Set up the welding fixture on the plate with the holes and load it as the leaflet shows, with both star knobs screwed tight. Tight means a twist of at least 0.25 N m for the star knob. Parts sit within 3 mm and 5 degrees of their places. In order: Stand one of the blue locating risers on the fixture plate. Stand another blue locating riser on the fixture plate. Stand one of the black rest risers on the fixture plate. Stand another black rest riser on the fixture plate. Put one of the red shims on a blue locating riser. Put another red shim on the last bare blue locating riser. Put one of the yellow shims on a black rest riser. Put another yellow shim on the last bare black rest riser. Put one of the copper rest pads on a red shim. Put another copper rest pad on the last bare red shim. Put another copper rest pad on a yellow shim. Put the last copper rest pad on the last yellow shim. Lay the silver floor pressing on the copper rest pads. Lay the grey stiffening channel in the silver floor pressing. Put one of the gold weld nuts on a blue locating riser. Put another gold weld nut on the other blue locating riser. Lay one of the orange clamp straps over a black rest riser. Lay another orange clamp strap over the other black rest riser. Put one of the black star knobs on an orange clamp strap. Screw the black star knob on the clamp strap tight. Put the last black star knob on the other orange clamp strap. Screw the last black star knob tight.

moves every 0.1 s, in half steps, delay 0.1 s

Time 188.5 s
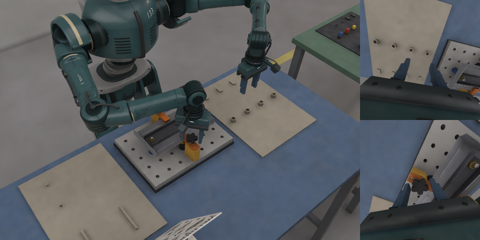C546 R513750468500600500401500512051e440706454 L568738522501600500421500439050e576683596

R500500500500392498500
R500500500500392498500
R500500500498392500500
R500500500498392500500
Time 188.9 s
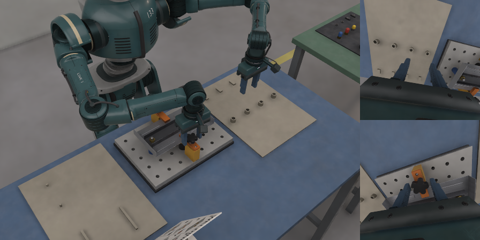C546 R513750468501600500421501439051e440704453 L568738522501600500421501439050e576683596

R500500500500390500500
R500500500500392498500
R500500500500392498500
R500500500500392500500
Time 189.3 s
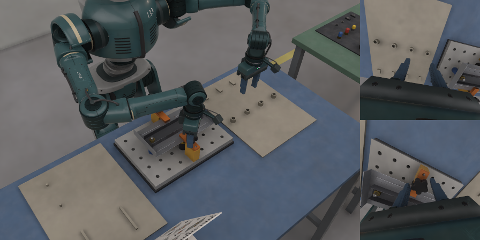C546 R513750468501600501486501401051e440702453 L568738522501600500421500439050e576683596

R500500500498392500500
R500500500498392498500
R500500500500392498500
R500500500500392500500
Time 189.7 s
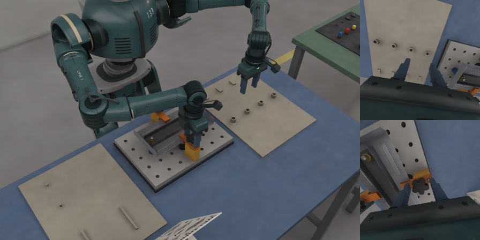C546 R513750468501600500551500414051e440700452 L568738522501600500421500439050e576683596

R500500500500392500500
R500500500500392500500
R500500500498392500500
R500500500498392498500
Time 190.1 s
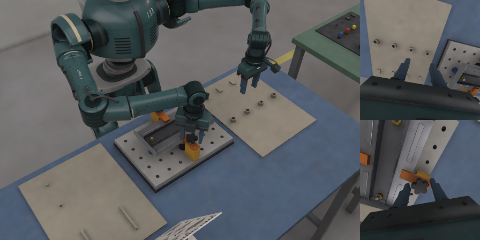C546 R513750468500600501599500484051e440699452 L568738522501600500421500439050e576683596

R500500500500392498500
R498500500500392500500
R500500500500398500460
R500500500500428500460
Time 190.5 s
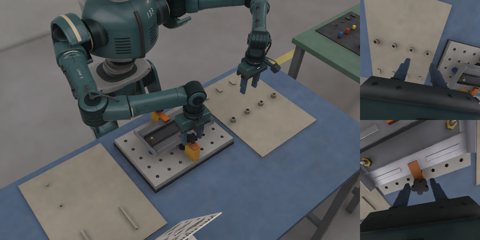C546 R513750468500600501582499557051e440698452 L568738522501600500421500439050e576683596

R500500500500462500460
R500500500500486500460
hold
hold
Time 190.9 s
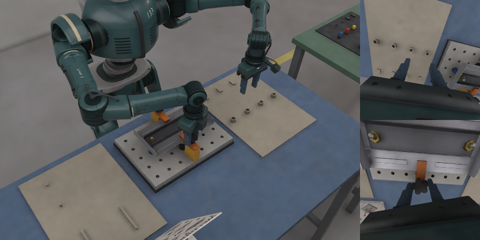C546 R513750468500600501557499582039e440697452 L568738522501600500421500439050e576683596

R500500500500544500500
R500500500500590502500
R500500500500612502500
R500500500500612502500
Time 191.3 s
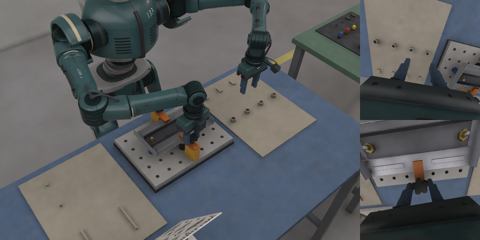C546 R513750468500600501579499562039e440697452 L568738522501600500421500439050e576683596

R500500500500612502500
R500500500500612502500
R500500500500612504500
R498500500502612504500e506514504
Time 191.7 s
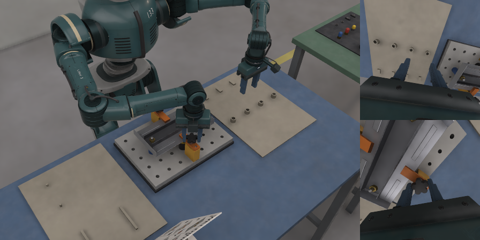C546 R513750468501600501600499496039e440698452 L568738522501600500421501439050e576683596

R500500500502612504500
R500500500502612502500
R500500500502612502500
R498500500502614502500
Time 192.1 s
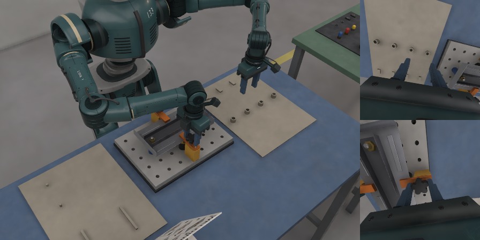C546 R513750468500600500559500420039e440701453 L568738522501600500421500439050e576683596

R498500500502614502500
R498500500504612502500
R500500500504612502500
R500500500504612502500
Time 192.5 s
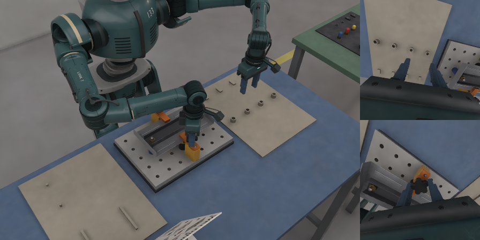C546 R513750468500600500493500400039e440702453 L568738522501600500421500439050e576683596

R500500500502612500500
R500500500502612500500
R500500500502612500500
R500500500502610500500
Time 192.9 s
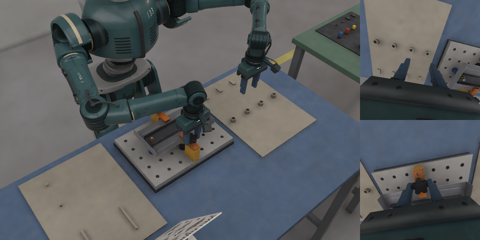C546 R513750468500600501417500444039e440704453 L568738522501600500421500439050e576683596

R500500500502590500500
R500500500502570500500
R500500500502558500500
R500500500500556500500
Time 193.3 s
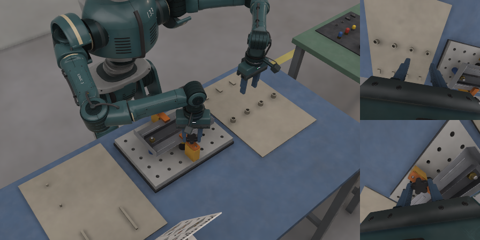C546 R513750468501600501400501500039e440706454 L568738522501600500421500439050e576683596

R500500500500558502500
R500500500500556502500
R500500500500536500500
R498500500500516500500
